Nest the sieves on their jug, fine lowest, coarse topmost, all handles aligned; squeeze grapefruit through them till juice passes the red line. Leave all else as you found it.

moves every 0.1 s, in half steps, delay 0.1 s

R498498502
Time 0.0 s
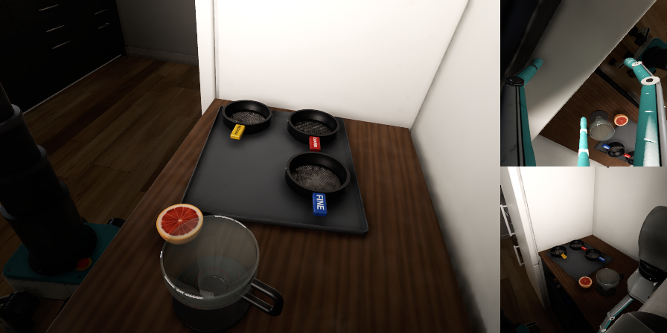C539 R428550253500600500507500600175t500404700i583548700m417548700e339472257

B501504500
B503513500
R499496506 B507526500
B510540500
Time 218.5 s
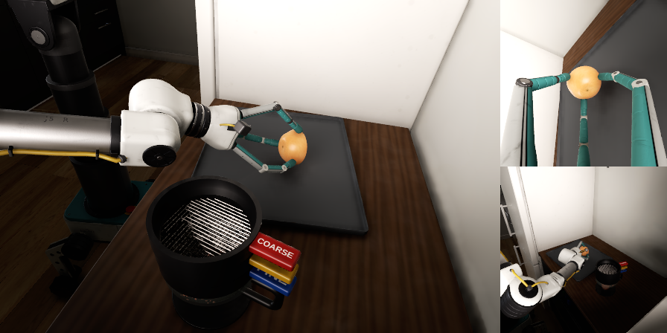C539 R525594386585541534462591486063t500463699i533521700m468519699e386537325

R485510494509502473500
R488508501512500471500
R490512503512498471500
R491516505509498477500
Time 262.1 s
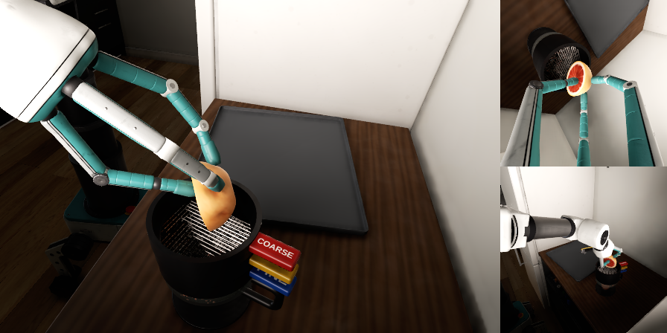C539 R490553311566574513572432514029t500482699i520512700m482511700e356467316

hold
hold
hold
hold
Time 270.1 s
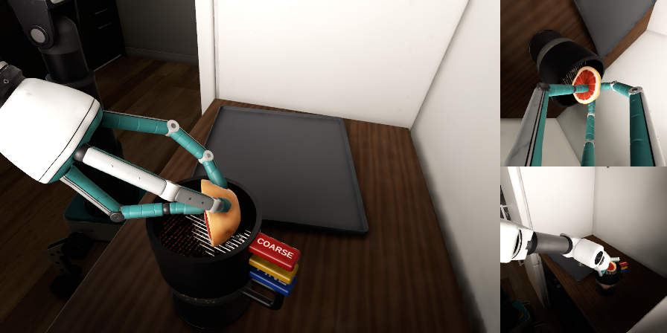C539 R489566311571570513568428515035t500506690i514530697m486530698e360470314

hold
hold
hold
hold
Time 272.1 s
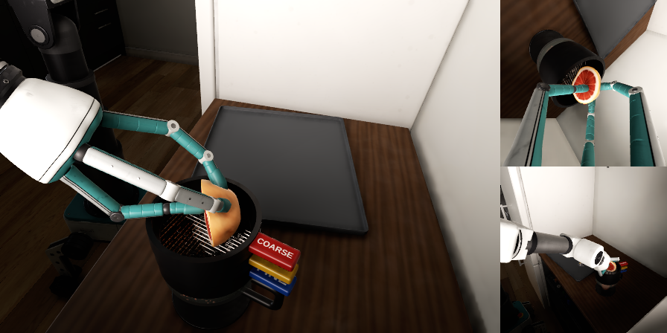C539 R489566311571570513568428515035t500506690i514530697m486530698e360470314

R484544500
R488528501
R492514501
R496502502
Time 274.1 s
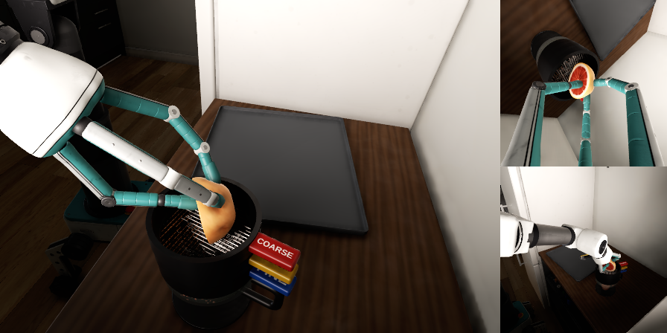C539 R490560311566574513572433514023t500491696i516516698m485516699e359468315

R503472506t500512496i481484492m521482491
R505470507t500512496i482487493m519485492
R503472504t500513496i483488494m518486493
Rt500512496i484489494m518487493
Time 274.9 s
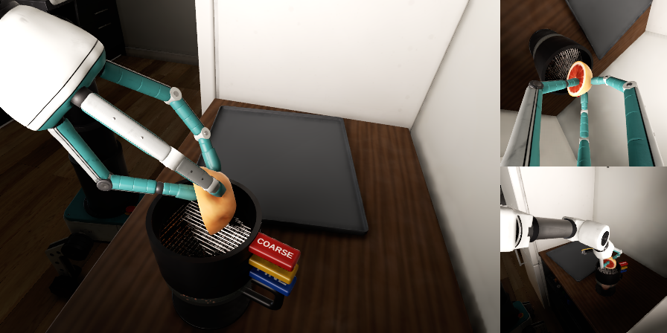C539 R491555311565575513574434514025t500484698i518511699m484512699e358467315

Rm516489494
hold
Ri485491495
Rt500513496
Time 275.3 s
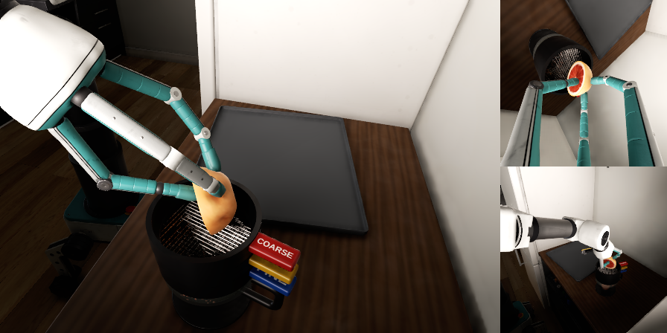C539 R491555311565575513574434514026t500483699i518511699m483511699e358467315

R499500506t500516495i482488493m520487492
R499508506500500496500i481488493m521486492
R499514506501500494500i480488492
R500516504
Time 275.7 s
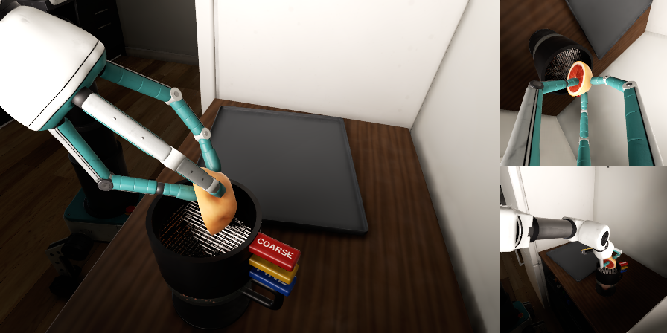C539 R491555311565575513574434514026t500483699i518511699m484511699e358467315

R500512504t500517494
hold
hold
Rt500516495
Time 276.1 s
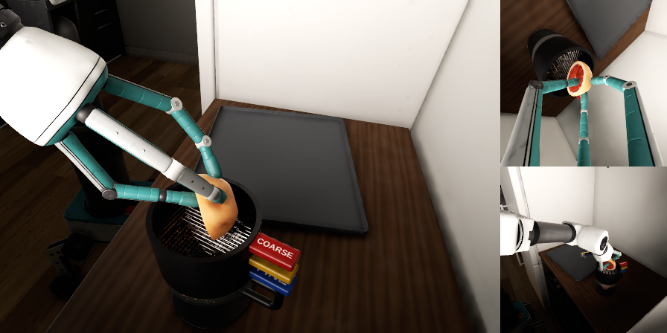C539 R491558311567573513572432514025t500483699i518511699m484511699e358468315

hold
hold
R498502504t500527489i467480484m534479483
R498508504t500541480i451470470m551469468
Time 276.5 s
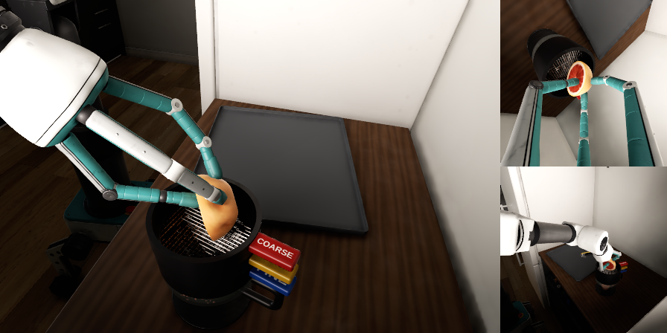C539 R491558311567573513572432514025t500483699i518511699m483511700e358468315

R496512503t500543478i448469467m553468465
R496514503
R494516503t500540481
R494518503t500539481
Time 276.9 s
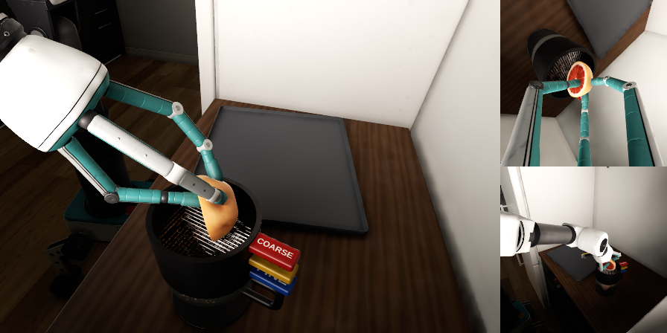C539 R491559311567573513571432514021t500488696i516512698m486512699e359468315

R494522503
R494524503
R494528503
R492530501t500536482
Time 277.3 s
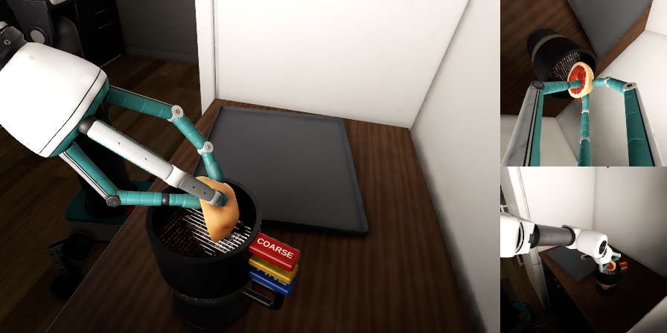C539 R491560311568572513571431514021t500490696i515514698m486514699e359468315

R492532501
R492534503
R494534503
hold
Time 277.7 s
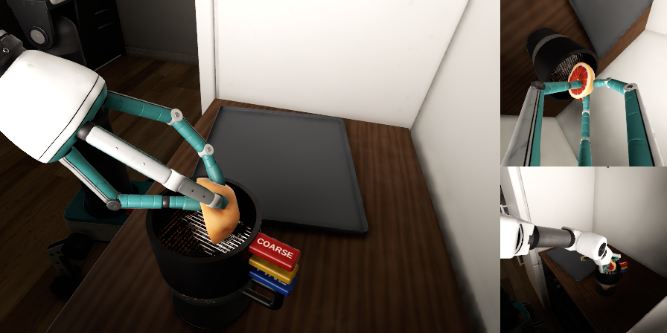C539 R491561311569571513570430514021t500492695i514517698m485515699e359468315

hold
hold
R491534505
R489540507e504514497
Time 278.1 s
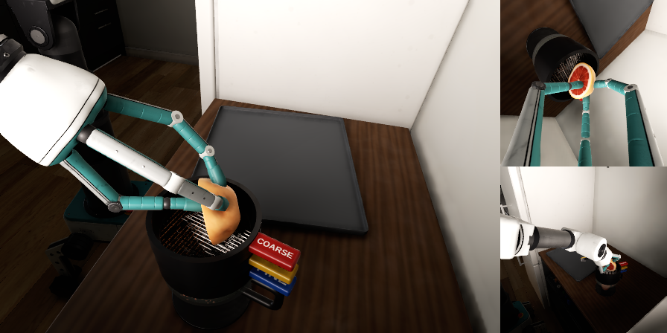C539 R491561311569571513570430515021t500493694i513518698m485516699e360469314

R487544507
R485548506
R485550506t500531484
R485554508
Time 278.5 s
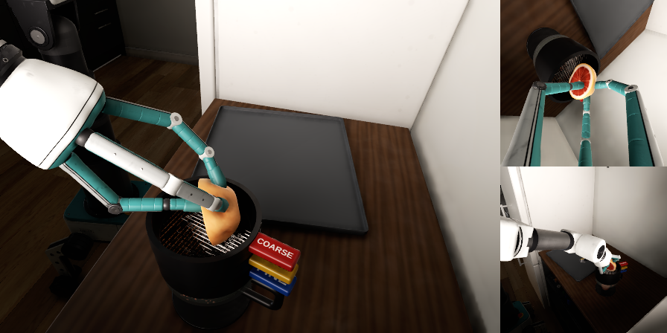C539 R491562311570570513569429515022t500495694i512521698m484517699e359469314

R485558508t500529485
R483560508
R483562508
R483566508
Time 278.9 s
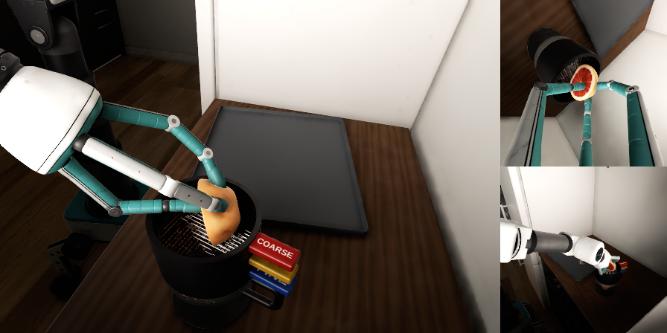C539 R490563311571569512568428515023t500499693i512524698m484521699e359469314

R483570508
R481572508
R481576508
R479576506t500522488
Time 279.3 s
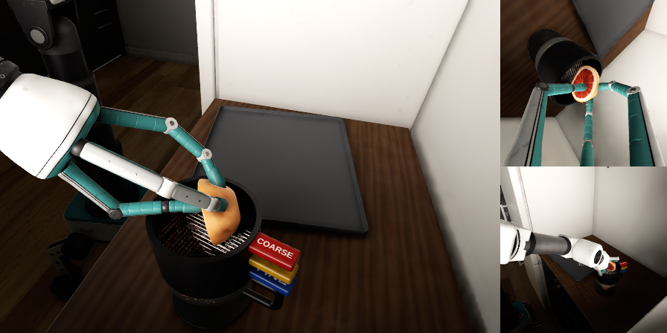C539 R489565311572568512567427515028t500502691i512528697m485525698e359469314

R481574506
hold
hold
hold
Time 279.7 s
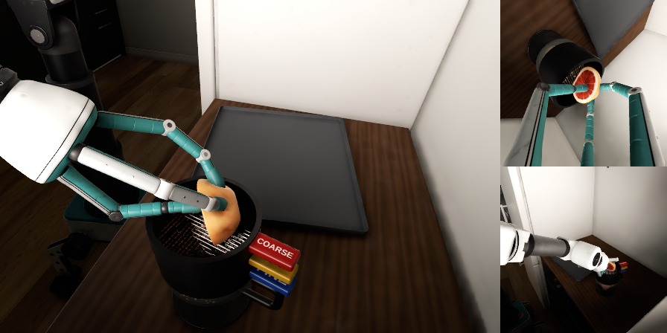C539 R489566312573567512566426515033t500505691i512530697m485528698e359469314

R483572504
R481576504
R481578504
R479580504
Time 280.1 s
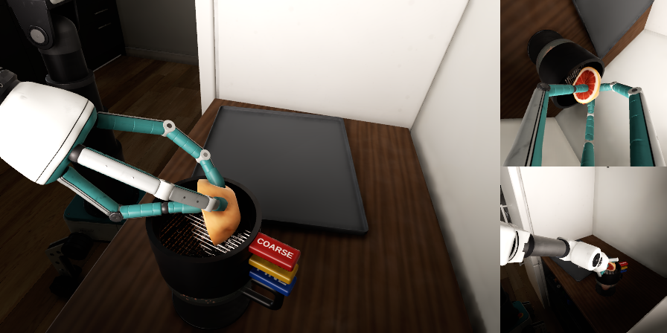C539 R489566312573567512565426515034t500505690i512531697m485529698e360469314

R479582504
R478584501
R478586501m552447467
R478586501t500516491
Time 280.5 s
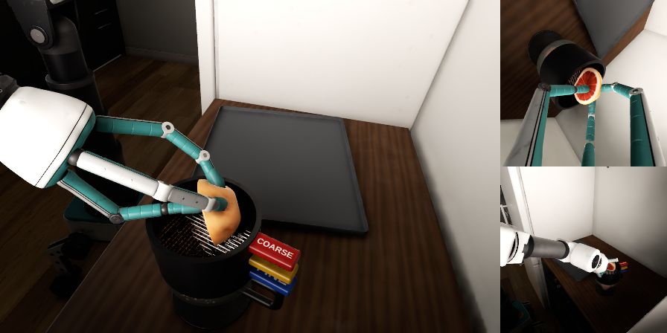C539 R488567312574566512565425515040t500508689i512534697m485532697e360470314

hold
hold
hold
Rt500513492i453444469
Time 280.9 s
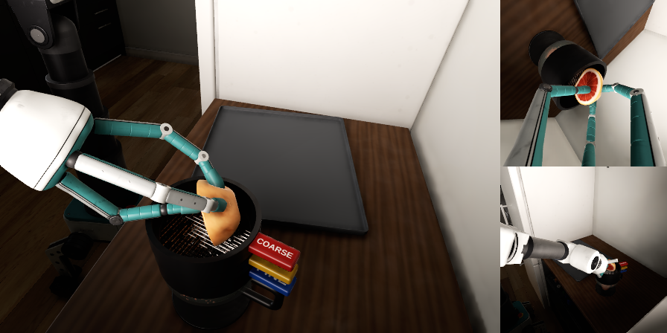C539 R488567311574566512564425515044t500510688i512536696m485534697e360470314

hold
hold
hold
hold
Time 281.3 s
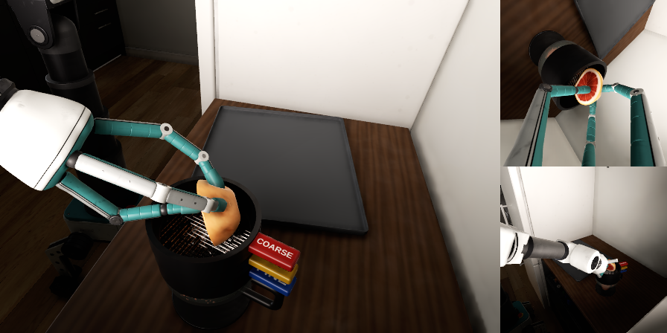C539 R488567312574566512565425515044t500510688i512535696m485534697e360470314

hold
hold
hold
hold
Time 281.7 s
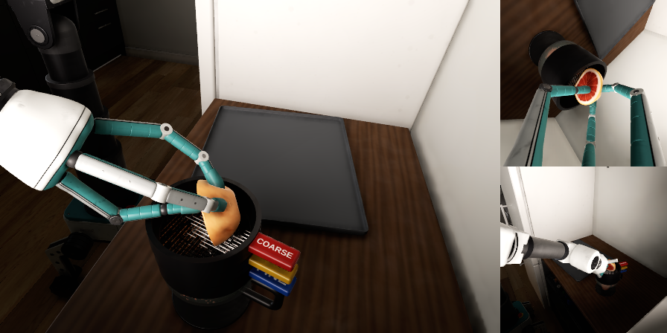C539 R488567312574566512565425515043t500510688i512535696m485534697e360470314

hold
hold
R484572502
R488558503
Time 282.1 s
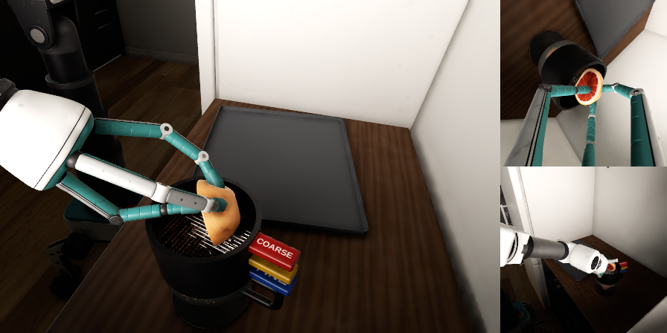C539 R488567312574566512565425515043t500510688i512535696m485534697e360470314

R492540501
R496522502
R500506502t500515491
R502498502
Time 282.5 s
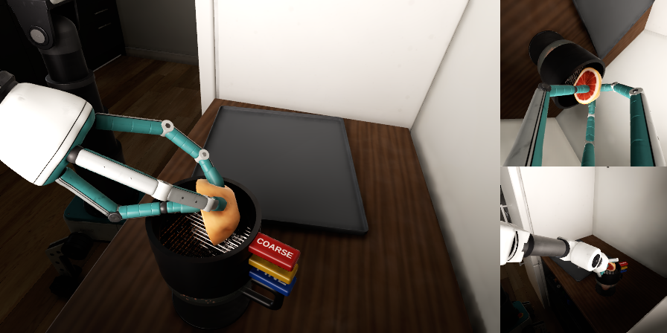C539 R488566311572568513566426515037t500507690i513532697m485530697e359469314

R500502504t500521488
hold
hold
Ri453457469
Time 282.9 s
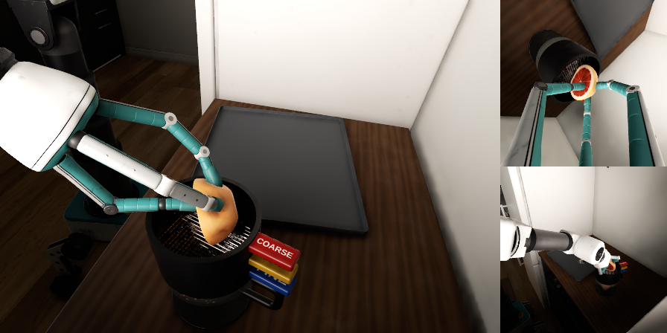C539 R489563311570570513569429514023t500498693i512523697m484519698e358468315

Rt500528485
hold
R495518505t500522489i460462476m546464474
R497510506t500515494i469467484m538469482
